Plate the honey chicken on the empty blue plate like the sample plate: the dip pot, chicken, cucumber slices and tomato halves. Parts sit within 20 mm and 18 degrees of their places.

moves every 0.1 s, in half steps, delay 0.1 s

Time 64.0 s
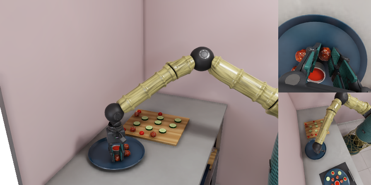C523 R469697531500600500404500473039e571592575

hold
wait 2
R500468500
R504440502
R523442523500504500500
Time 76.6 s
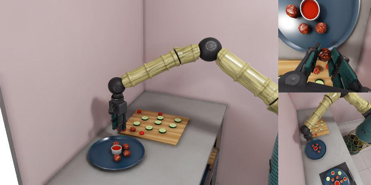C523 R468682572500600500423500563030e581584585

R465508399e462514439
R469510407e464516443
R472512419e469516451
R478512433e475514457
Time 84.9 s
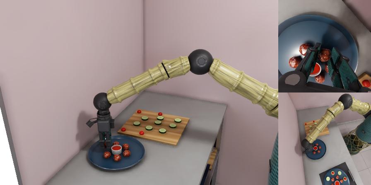C523 R454693550500600500499500600030e566591559

R500514500
hold
R500502500
hold
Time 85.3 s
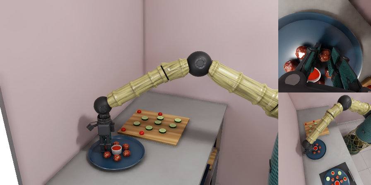C523 R454697550500600500499500600030e565593560

hold
R500500500500500500507
hold
hold
hold
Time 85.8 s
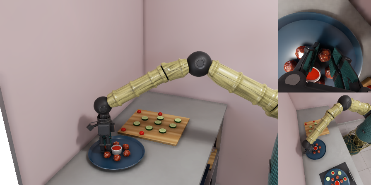C523 R454697550500600500499500600037e565593560

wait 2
R500468498
R504442504
R519442531500506500500
R538466561500512500500
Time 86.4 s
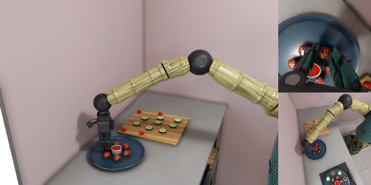C523 R454691550500600500499500600037e566590560

R548484581500516500500
R554488587500518498500
R556488590500518498500e542468557
R556494592500518500500
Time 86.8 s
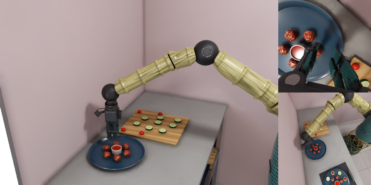C523 R465686568500600500512500599037e577580571

R556496592500518500500
R556498590500518498500
R556498588500518498500
R556502592500518500500
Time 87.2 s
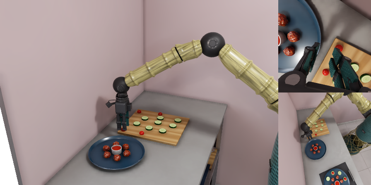C523 R477685588500600500525500597037e586574582

R556504592500518500500e541490547
R554508585500518498500e537494545
R542510569502516498500e527498535
R529510549502512500500e517498522
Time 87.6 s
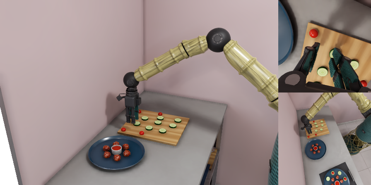C523 R487686605500600499536501593037e592573590

R515508524
hold
hold
hold
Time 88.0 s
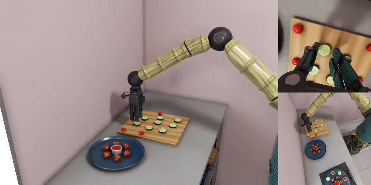C523 R491688612500600500541500591037e595573593

R502514500500500500514
R502530500
R500536500
R500532500
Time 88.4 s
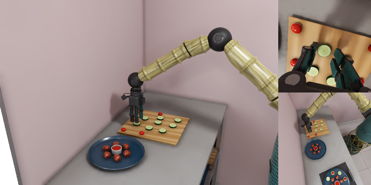C523 R491691612500600500541500591052e594574593

R500522498
R500514498
hold
hold
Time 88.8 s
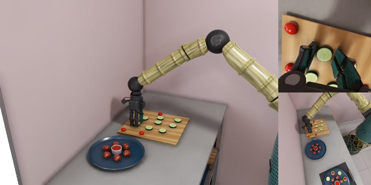C523 R491696612500600500541500591051e592576594

hold
hold
hold
R500500500500502500485
hold
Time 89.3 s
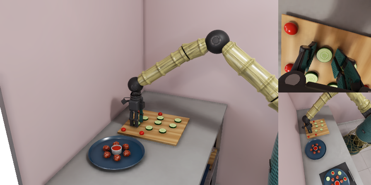C523 R491696612500600500541500591051e592576594

hold
hold
R500482500
R500452500
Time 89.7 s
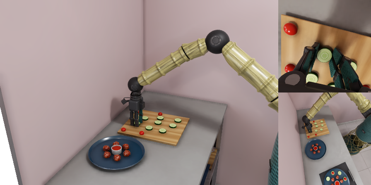C523 R491696612500600500542500591038e592576594

R488442484
R465458453
R442480430
R432490420
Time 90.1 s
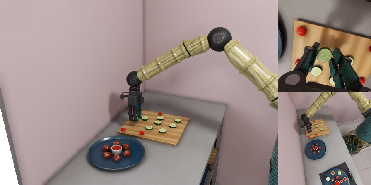C523 R488687608499600500542500591038e592573590

R430492416e451524451
R430494414e449528451
R428498414e449532447
R430500414e449534445
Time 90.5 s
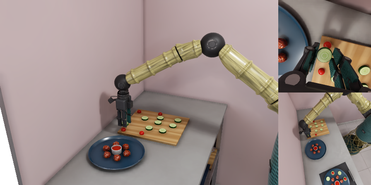C523 R473685590500600500542500591038e582577579

R430502416e449540445
R430502416e449544445
R430508414
R430510416
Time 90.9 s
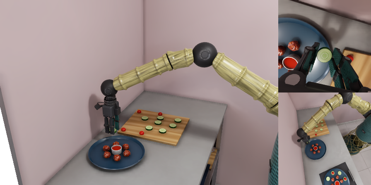C523 R456686570500600500542500591038e568589563

R438512426
R454514443
R473510465
R488504486
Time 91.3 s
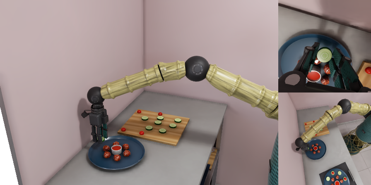C523 R445688556501600500542500591038e561598555

hold
hold
R500500500
R502508500500498500500
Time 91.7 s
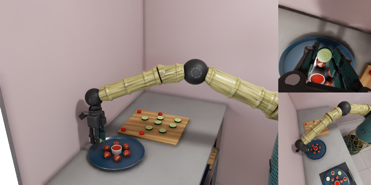C523 R444689555500600500542500591038e560600553

R508524502
R508536502
R504538502
R502532500
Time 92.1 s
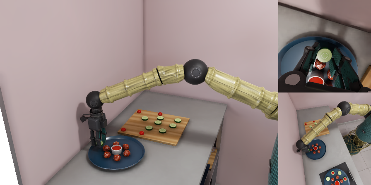C523 R445693555500600500541500591038e560601554

R500522500
R500510500
hold
hold
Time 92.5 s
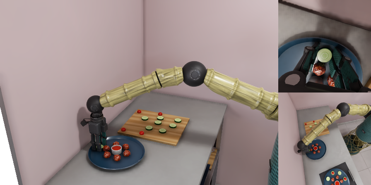C523 R445698555500600500541500591038e559603554

R500502500502500500507
hold
hold
hold
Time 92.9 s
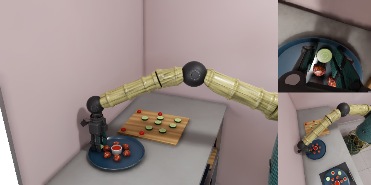C523 R445698555500600501541500591045e559603554

hold
hold
R500468498
R504440504500502500500
R523440527500508500500
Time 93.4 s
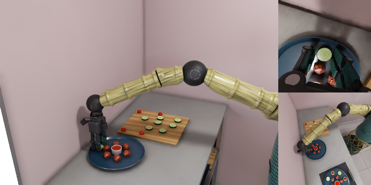C523 R445692555500600501542500591045e560599554

R545466553500516500500e535446541
R558480574498522500500
R564484580498524500500
R566486580500524500500
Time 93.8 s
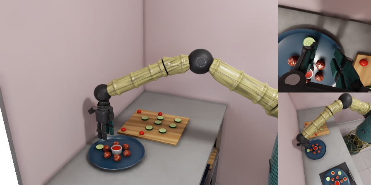C523 R454687567500600500552500585045e566590561

R566490578500524498500
R566492582500526498500
R566494582500526498500
R566494580500524500500
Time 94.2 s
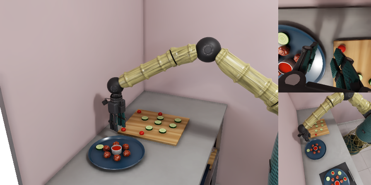C523 R468685585500600500567500574045e576579570

R566496580502524500500e545468541
R566496582502524498500
R566498580500524498500
R566500580500524500500
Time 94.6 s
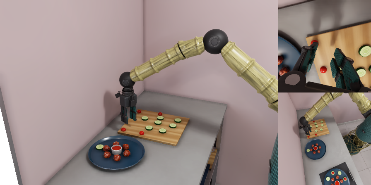C523 R482684602500600500580500561045e586572579

R566502580500524500500
R566506582500524498500
R562510578500524498500
R550512561502522500500
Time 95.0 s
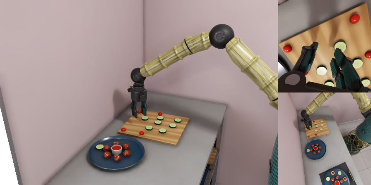C523 R496686620500600500589500545045e594568586

R537510543502518500500e517496520
R517504520502510498500
R506502508500504498500
hold
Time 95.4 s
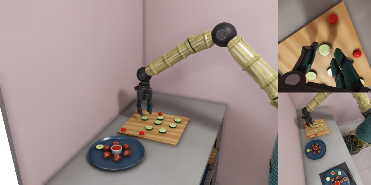C523 R503687628500600500594500535045e598567591

R500498498
hold
hold
R500514500500500500506
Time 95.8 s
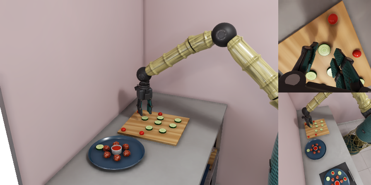C523 R503687628500600500594500535045e598567591

R500530500
R500538500
R500534500
R502524498
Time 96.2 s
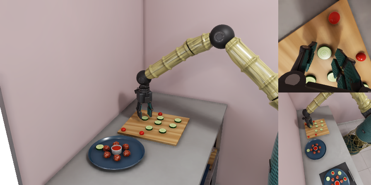C523 R503694628500600500594500535051e597569591

R500514498
hold
hold
hold
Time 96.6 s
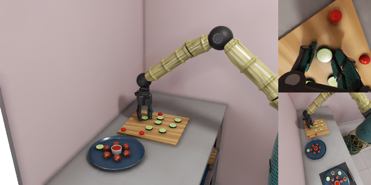C523 R503696628500600500594500535051e595571592

hold
R500500500500500500485
hold
hold
hold
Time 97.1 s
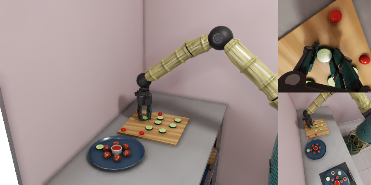C523 R503696628500600500594500535039e595571592

R502494498
R502468498500500500497
R496442494
R475446469
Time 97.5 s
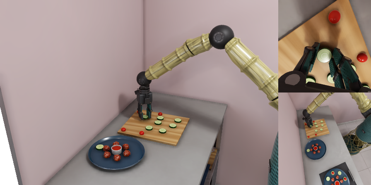C523 R503692628500600500594500535038e596570591

R454468439
R438486422502500500500
R434490414e461510453
R434492412e459516455
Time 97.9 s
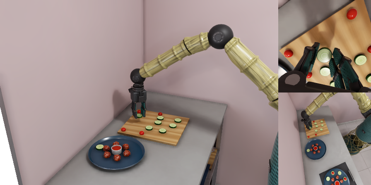C523 R493686615500600501594500535038e593567583

R432496412
R430500412
R432502412
R432502412
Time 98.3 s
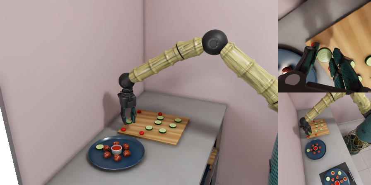C523 R479685596500600501594499535038e583571572

R434504412
R432508412
R434510416
R448512433
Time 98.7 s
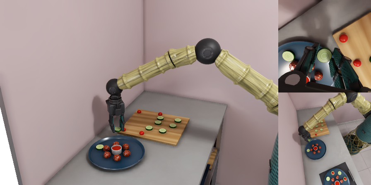C523 R464686577501600500594499535038e573579560

R463514451
R483508476
R494502492
hold
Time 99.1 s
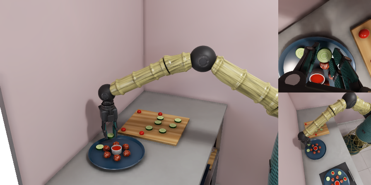C523 R458689568500600500594499535038e568585554

hold
hold
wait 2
R502498502
hold
